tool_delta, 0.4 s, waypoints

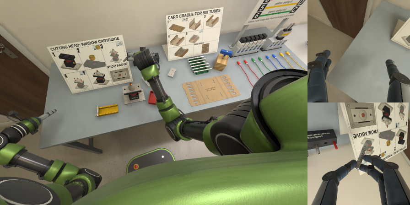R -128 536 580, -64 48 60, -77 -36 -54, 8, tips 0 -13 146, 12 19 146, -12 7 144. L -593 632 220, -40 77 50, 77 -2 64, 126, tips 0 75 145, 12 -74 147, -12 -74 147. Base. Camera 755, 0 89 45, 100 0 0

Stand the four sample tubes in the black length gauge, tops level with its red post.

R463415511496519430492t500515494i500500500m500484492 L500500500500500500500 B500500500
